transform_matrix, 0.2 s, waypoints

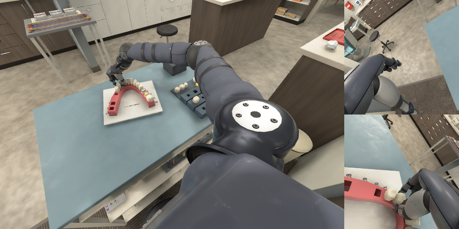R 687 -342 68, 0 0 -100, 94 34 0, 11, tips 15 28 125, 15 62 126, 7 45 63, -10 43 56, -22 42 51. L 460 240 310, 0 0 -100, -100 0 0, 96, tips 15 12 123, 21 -106 124, 4 -106 125, -13 -107 122, -28 -104 102. Base. Head -52 52. Camera 96 -59 563, 38 -48 -79, -78 -62 0
right matrix: -0.341 0.940 0.001 0.687 0.940 0.341 0.000 -0.342 0.000 0.001 -1.000 0.068; gripper: 0.011; thumb: 0.015 0.028 0.125; index: 0.015 0.062 0.126; middle: 0.007 0.045 0.063; ring: -0.010 0.043 0.056; little: -0.022 0.042 0.051
left matrix: 0.000 -1.000 0.000 0.460 -1.000 0.000 0.000 0.240 0.000 0.000 -1.000 0.310; gripper: 0.096; thumb: 0.015 0.012 0.123; index: 0.021 -0.106 0.124; middle: 0.004 -0.106 0.125; ring: -0.013 -0.107 0.122; little: -0.028 -0.104 0.102
base: 0.000 0.000 0.000
head: -0.901 0.906

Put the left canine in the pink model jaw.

right matrix: -0.341 0.940 -0.001 0.687 0.940 0.341 0.000 -0.342 0.000 -0.001 -1.000 0.067; gripper: 0.016; thumb: 0.015 0.023 0.124; index: 0.014 0.068 0.126; middle: 0.007 0.045 0.064
left matrix: 0.000 -1.000 0.001 0.460 -1.000 0.000 0.000 0.240 0.000 -0.001 -1.000 0.311
